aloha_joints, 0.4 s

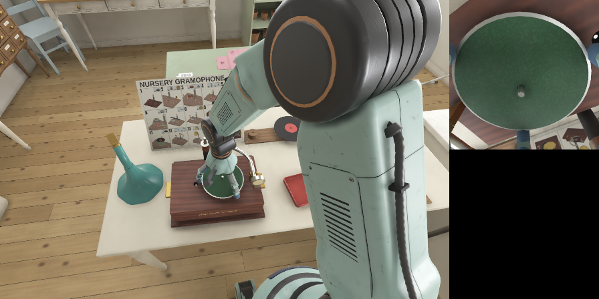R joints -22 27 119 -5 29 -2, 384 160 126, 0 -1 -100, 88 47 -1, 140, tips 0 -82 147, 67 37 147, -66 37 147. Torso joints 304. Base. Head -8 54. Camera 43 200 759, 58 -8 -81, -14 -99 0
[-0.386, 0.466, 2.078, -0.086, 0.512, -0.027, 0.99, 0.000, -0.082, 0.147, 0.067, 0.037, 0.147, -0.066, 0.037, 0.147, 0.304, 0.000, 0.000, 0.000, -0.142, 0.943]

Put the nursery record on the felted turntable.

[-0.376, 0.339, 2.053, -0.067, 0.660, -0.042, 1.00, 0.000, -0.094, 0.139, 0.081, 0.047, 0.140, -0.081, 0.046, 0.140, 0.304, 0.000, 0.000, 0.000, -0.144, 0.943]
